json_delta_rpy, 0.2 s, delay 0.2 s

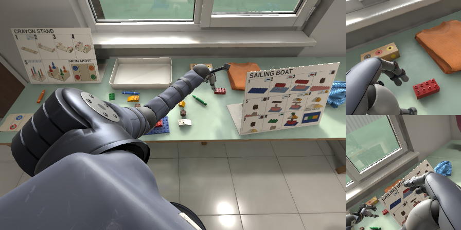R 501 -46 1236, 4 85 -53, 100 -3 3, 96, tips 15 -12 123, 21 106 124, 4 106 125, -13 107 122, -28 104 102. L 680 390 844, 33 -27 -90, -70 -71 -4, 47, tips 15 -16 125, 24 -78 125, 6 -78 125, -10 -40 66, -21 -39 59. Base. Head 49 54. Camera 98 55 1455, 38 44 -81, 75 -66 0

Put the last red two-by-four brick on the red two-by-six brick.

{"left": {"position": {"x": 9.0, "y": -1.5, "z": -8.3}}}
